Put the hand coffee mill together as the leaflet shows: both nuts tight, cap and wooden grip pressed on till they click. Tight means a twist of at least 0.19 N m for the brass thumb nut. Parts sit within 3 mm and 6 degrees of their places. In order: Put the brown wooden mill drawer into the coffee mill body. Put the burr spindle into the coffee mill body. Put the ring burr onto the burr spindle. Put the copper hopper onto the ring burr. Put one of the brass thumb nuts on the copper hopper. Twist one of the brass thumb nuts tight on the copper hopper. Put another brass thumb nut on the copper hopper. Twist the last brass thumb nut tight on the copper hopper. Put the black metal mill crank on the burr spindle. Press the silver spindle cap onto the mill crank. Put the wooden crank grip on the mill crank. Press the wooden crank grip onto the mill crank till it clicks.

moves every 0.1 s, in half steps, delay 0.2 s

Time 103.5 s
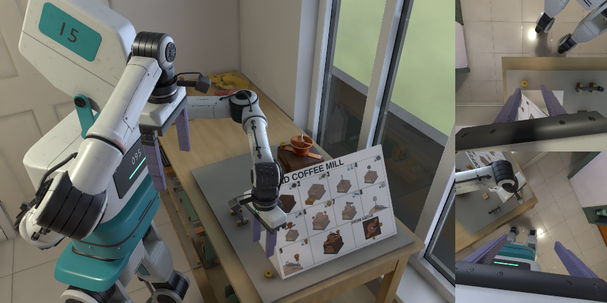C537 R464631414500600499473499404128e438598353 L516721429499600501447498585054e506646504

Re504504501 L507542495e499516496
L502520498e500506500
L500504498498502500500
L500498500
hold
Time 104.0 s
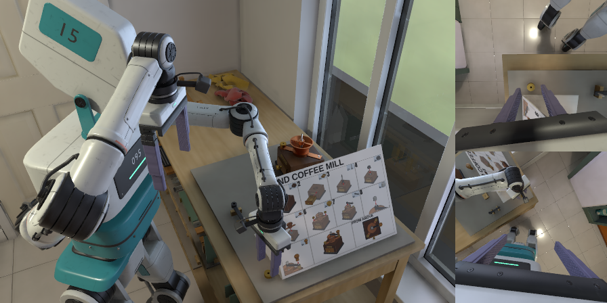C537 R465631415500600499473500404128e439599353 L518733425499600501448499586054e505653497

hold
hold
Le500488498
Re500502500 Le500468492
Le497452485
Re500498500 L500500498e495448485
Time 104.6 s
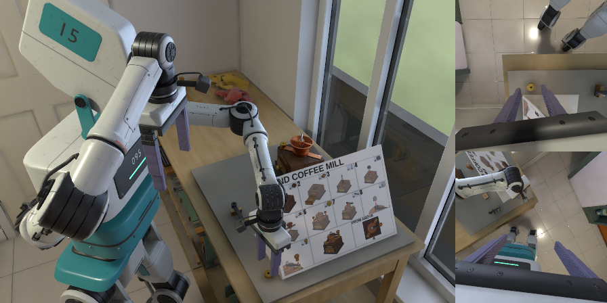C537 R464631415500600499473499404128e439599354 L518733425500600500449499586054e505650497

Le494452482
Le490450478
Le490460479
hold
hold
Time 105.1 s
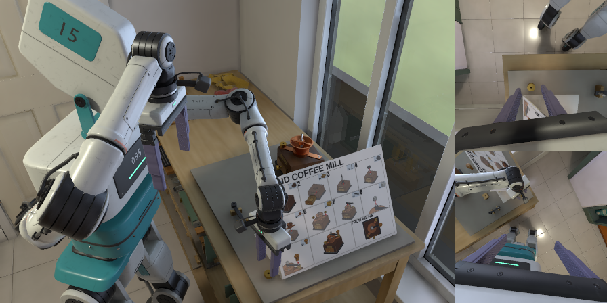C537 R464631415500600499473499404128e439599353 L519733425500600501449499586054e503636492

hold
L502514502
L503528503
L503538503498500500500
L502540500
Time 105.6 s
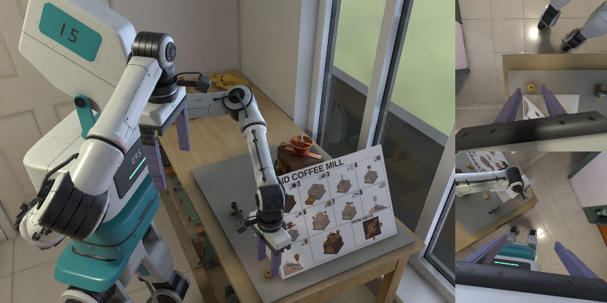C537 R464631415500600499473500404128e439599353 L519735425499600501449499586054e503638492

L500534500
L500526500e498506489
L500514500e499504494
Le500502500
hold
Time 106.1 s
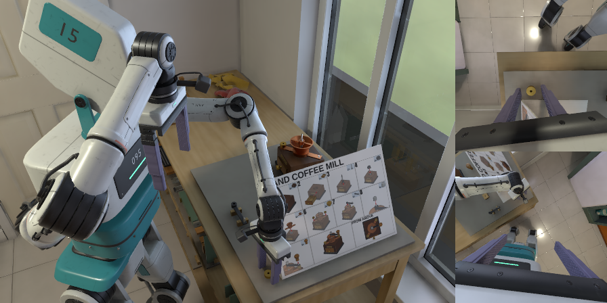C537 R464631415500600499473499404128e439599353 L519744426500600500449500586054e503642491

L500500500500500500462
hold
hold
hold
hold
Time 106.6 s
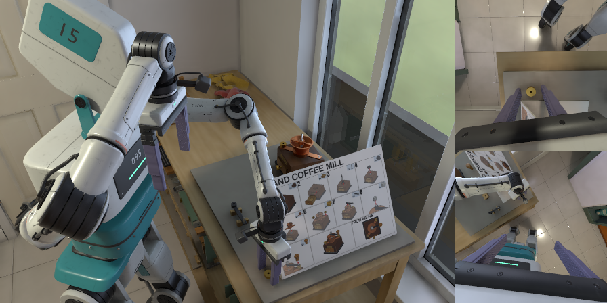C537 R464631415500600499473500404128e439599353 L519744425500600500449500586048e503642491

hold
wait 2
L500474500
L502444500500498500500
L503416505500492500500
L505402507502486500500e494444519
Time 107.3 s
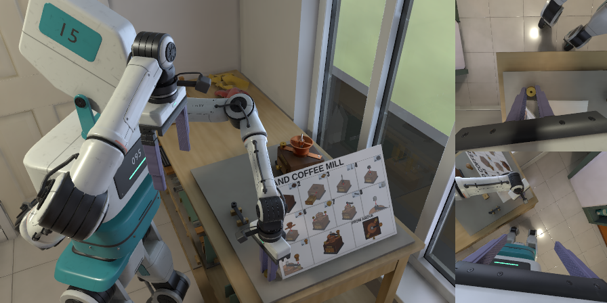C537 R465631414500600499473500404128e439599353 L519740425500600500448500586024e503639492

L510396512503478503500e490442516
L515396517503466507500e488444516
L522398523503452507500
L525404528503442507500
L528418531502436509500
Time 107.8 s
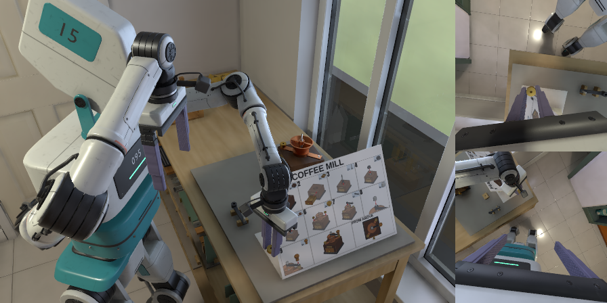C537 R464631414500600499473500404128e439599353 L522713429498600501430498571024e501624498

L530432531500432508500e492472521
L530444531500430508500e492474521
L530450531500430508500e493480523
L532458531498430508500e497486526
L532464531496430507500e496486530
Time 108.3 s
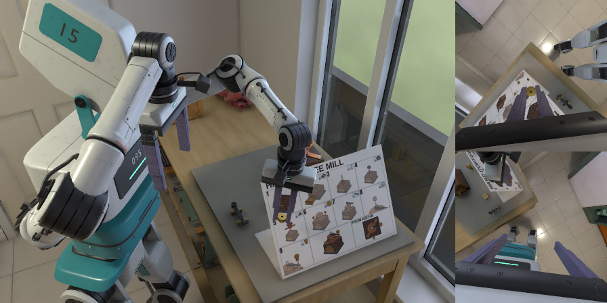C537 R465631415500600499473500404128e439599353 L529694436491600498403492522024e499617503

L533470529494430507500
L535472528494432507500e500502539
L535474530494432507500
L535476530495430505500
L536476530493430503500
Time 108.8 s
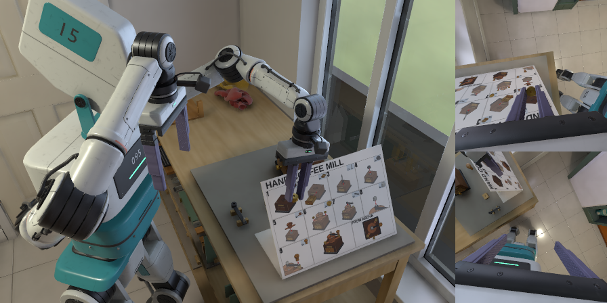C537 R464631415500600499473500404128e439599353 L539684446490598486414484452024e498615515

L536476530493430503500e492498545
L536476530491430502500e491496543
L536476530492430500500e486488538
L538474533492430500500e483484533
L538476533492430498500e487492532
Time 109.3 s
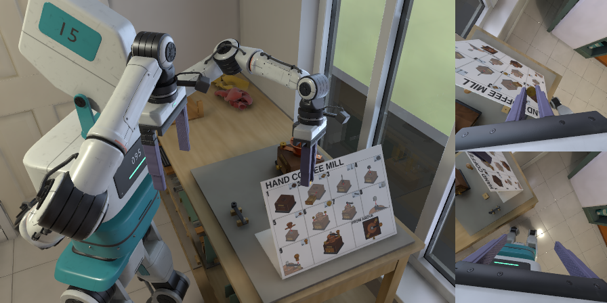C537 R465631415500600499473500404128e439599353 L549677454501597475463477410024e495613526

L538476533493430496500
L540476533493428496500
L537476537495428497500e488490516
L536478540495430497500e491492512
L535484546497430497500e494496509
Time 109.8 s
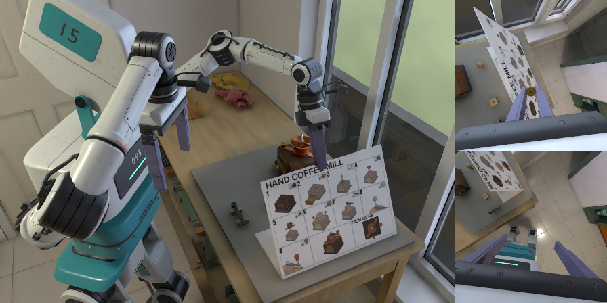C537 R465631415500600499473500404128e439599353 L558671463519595475521471407024e491610532

L532488550498430500500e497496503
L529494555498430502500e502502502
L525498563497430503500
L520508570497432505500e503510505
L515514575494434507500e506516509
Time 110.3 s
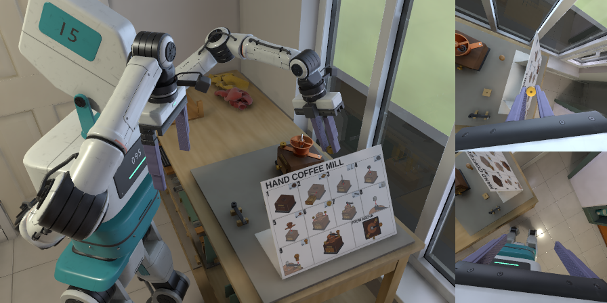C537 R464631415500600499473500404128e439599353 L567667476533594490574467441024e490609534

L510520580492434510500
L509524584491434512500
L509524582490434510500e506526518
L508524579488436508500
L508526579486436507500
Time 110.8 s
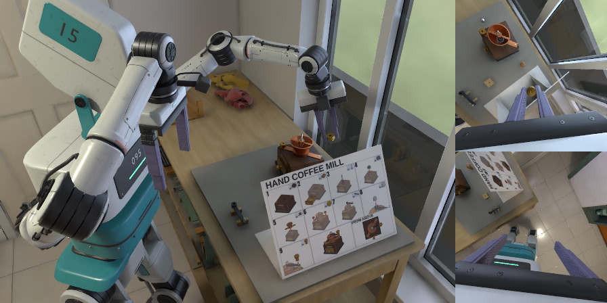C537 R464631415500600499473500404128e439599353 L571671497527596504596473500024e491613537

L510526580487434505500
L510534580487432503500
L510542578487434503500
L510552576489438504500e503524517
L508560567489442504500e503524513
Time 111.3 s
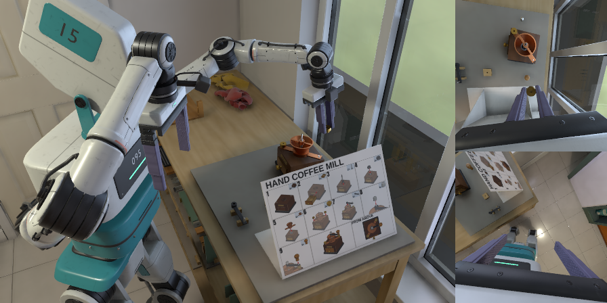C537 R464631415500600499473500404128e439599353 L573679519518598505578482560024e492620543

L507562553491454504500
L504564540493466505500
L502566529495474505500
L500570520496482507500
L500572510498490510500
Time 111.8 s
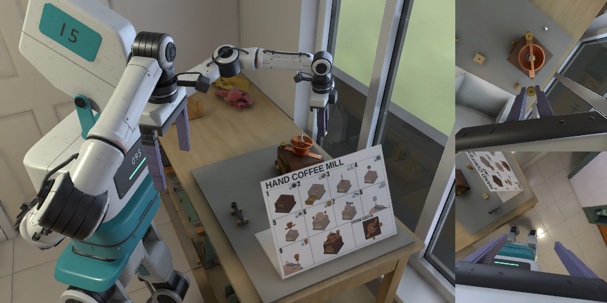C537 R465631415500600499473500404128e439599353 L575695536511599503540493591024e493628546

L499570504497496512500
L498560502498500510500
L498548502499500506500
L498526500499500504500
L500508500
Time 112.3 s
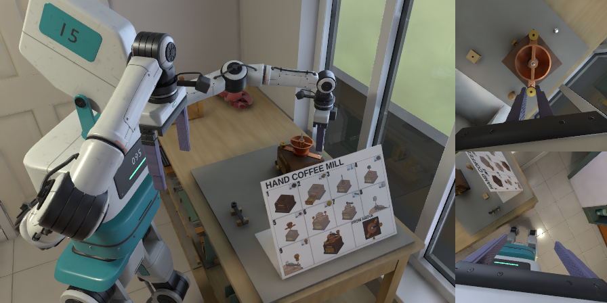C537 R465631414500600499473500404128e439599353 L575714539502600500532499595024e499640541

hold
hold
hold
hold
L500502502
L500506502
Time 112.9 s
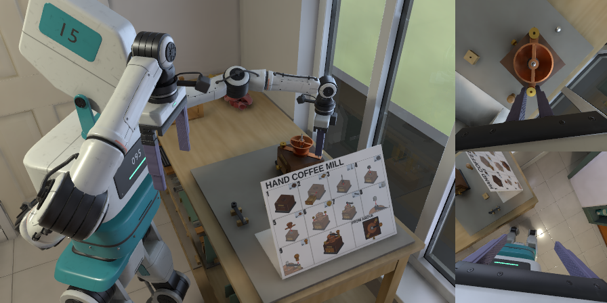C537 R464631415500600499473500404128e439599353 L575718539500600500532500595024e500642538

L500508502
L500508502
L500510500
L500510500
L500506500
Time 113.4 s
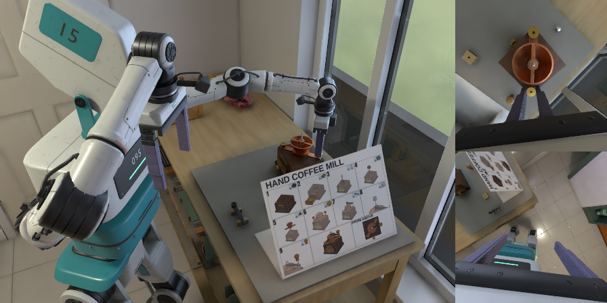C537 R464631415500600499473500404128e439599353 L574719539500600500532500595024e500643539

hold
hold
L500504500500546500500
L500504500500592500500e500500498
L500504500500606500500
L498504500500608500500
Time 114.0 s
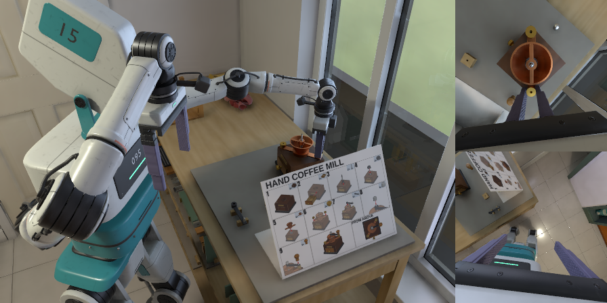C537 R464631415500600499473500404128e439599353 L575720539500600500545500590024e500644538

L498504500500610500500
L498504500500610500500e498496502
L498502500500608500500
L498502500500608500500
L496502499500608500500
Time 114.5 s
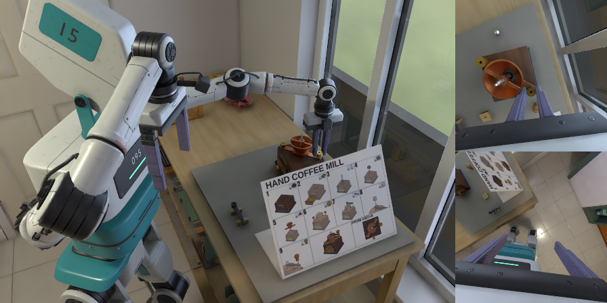C537 R464631415500600499473500404128e439599353 L575720539500600500600500498024e500644539

L496502499502610500500
L496502499502610500500
L496502499500608502500
L494502501500608502500e503498497
L494502501502610502500
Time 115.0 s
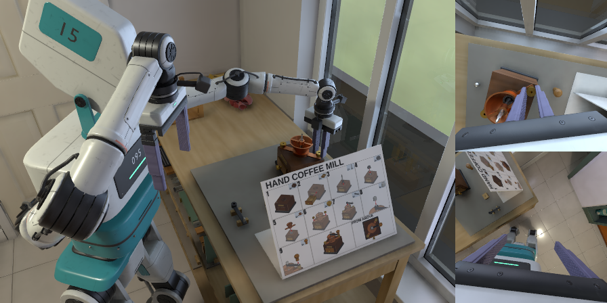C537 R465631415500600499473500404128e439599353 L575720539501600500550500414024e500646540

L494502501502610502500
L496502501502608502500
L495502503502608500500
L495502503502608500500
L495502503502608500500e500496502
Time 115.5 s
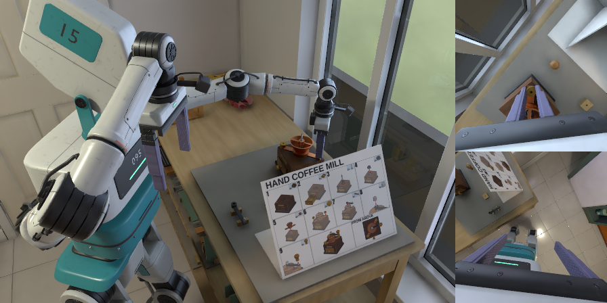C537 R465631415500600499473500404128e439599354 L575720539500600500461500408024e500646539

L495502503502608500500
L495502503502610500500
L497502503502610500500
L497502503500608500500
L497502503500608500500e500500500
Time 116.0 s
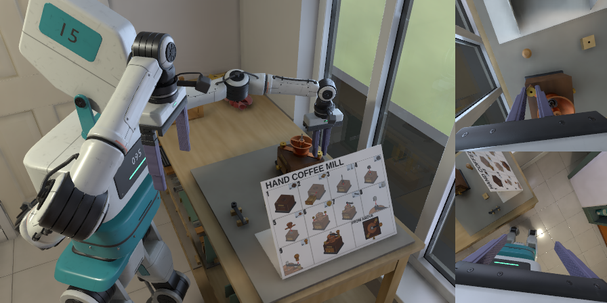C537 R465631414500600499473500404128e439599353 L575720539501600500401501486024e499646540

L497502503502608500500
L497502503502608500500
L499502504500608500500
L499502504500600500514
L500502502500562500506
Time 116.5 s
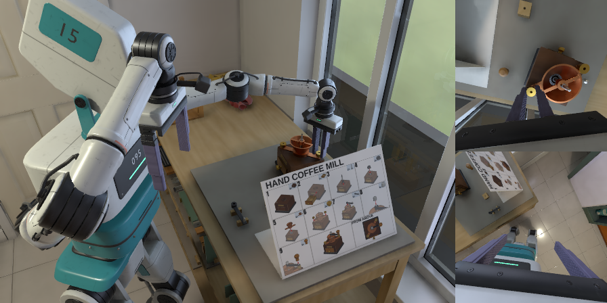C537 R464631414500600499473500404128e439599353 L575720539500600500446500584024e500647540

hold
L500500500500502500500
hold
hold
L500500500500492500500
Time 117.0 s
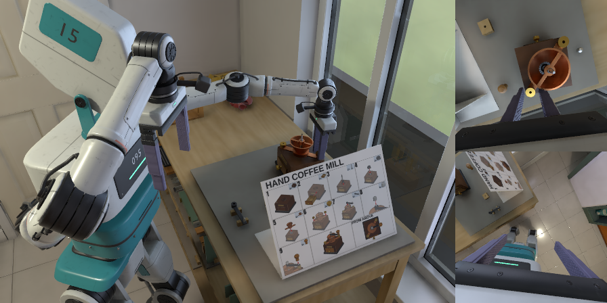C537 R464631415500600499473500404128e439599353 L574721539500600500481500598030e500648540

L500500500500454500500e498492500
L500500498500412500500
L502498498500394500500
L495500497500390502500
L493500494500390502500e495494503
